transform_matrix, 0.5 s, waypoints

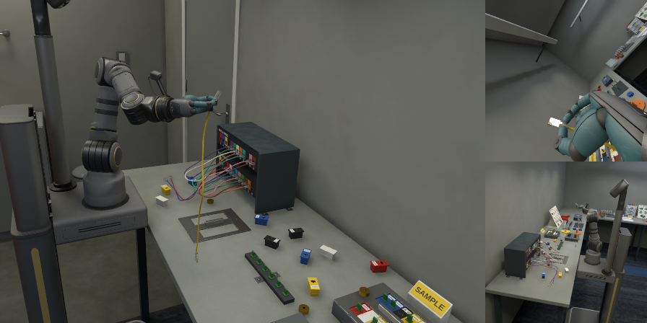R 283 -392 511, 97 -18 19, -17 -98 -3, 2, tips 14 28 90, 15 48 92, 6 37 53. Base. Camera -86 -1217 706, 44 82 -36, 89 -46 5
matrix: -0.190 -0.174 0.966 0.283 0.007 -0.984 -0.176 -0.392 0.982 -0.026 0.188 0.511; gripper: 0.002; thumb: 0.014 0.028 0.090; index: 0.015 0.048 0.092; middle: 0.006 0.037 0.053
base: 0.000 0.000 0.000

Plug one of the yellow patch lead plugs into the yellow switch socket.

matrix: -0.182 -0.160 0.970 0.286 0.003 -0.987 -0.162 -0.391 0.983 -0.026 0.180 0.511; gripper: 0.000; thumb: 0.014 0.036 0.087; index: 0.017 0.041 0.088; middle: 0.006 0.037 0.052
base: -0.034 0.000 0.000
